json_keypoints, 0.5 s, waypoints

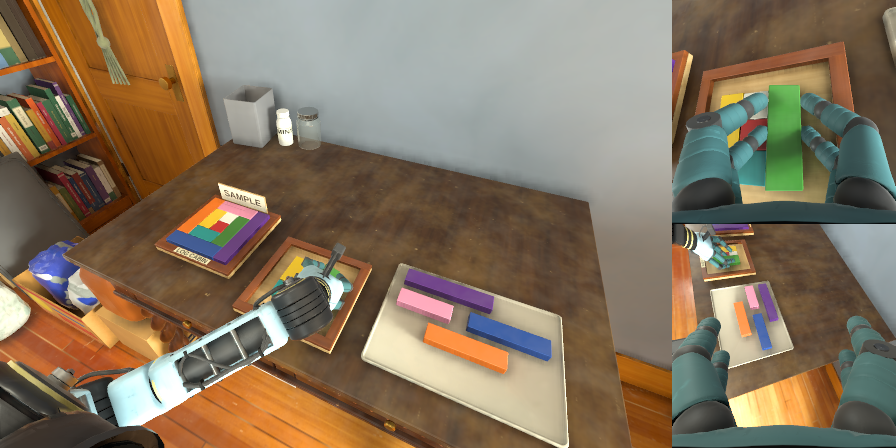R 535 -284 344, 32 73 -60, 94 -30 14, 112, tips 19 -66 131, 19 66 131, -19 66 131, -19 -66 131. L 491 237 49, 71 22 -67, 1 -95 -30, 29, tips 19 23 131, 19 -23 131, -19 -23 131, -19 24 131. Base. Camera 128 35 582, 66 32 -67, 44 -90 0
{"right": {"points": [496.5, -371.7, 416.4, 472.9, -264.4, 334.7, 597.2, -304.0, 353.0], "thumb": [18.6, -65.9, 131.2], "index": [18.6, 65.7, 131.2], "middle": [-18.6, 65.7, 131.2], "ring": [-18.6, -65.7, 131.2]}, "left": {"points": [405.6, 210.5, 129.4, 491.4, 213.8, 42.1, 490.8, 260.4, 56.9], "thumb": [18.6, 22.5, 131.2], "index": [18.6, -22.6, 131.0], "middle": [-18.6, -23.1, 131.4], "ring": [-18.6, 23.8, 131.5]}, "base": [0.0, 0.0, 0.000]}

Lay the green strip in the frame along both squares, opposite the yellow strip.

{"right": {"points": [496.5, -371.1, 416.6, 472.9, -263.8, 334.8, 597.2, -303.4, 353.2]}, "left": {"points": [405.7, 209.9, 129.3, 491.6, 205.8, 39.5, 490.8, 267.3, 59.1], "thumb": [18.6, 31.5, 131.2], "index": [18.6, -31.6, 131.0], "middle": [-18.6, -21.3, 128.4], "ring": [-18.6, 20.5, 128.3]}}
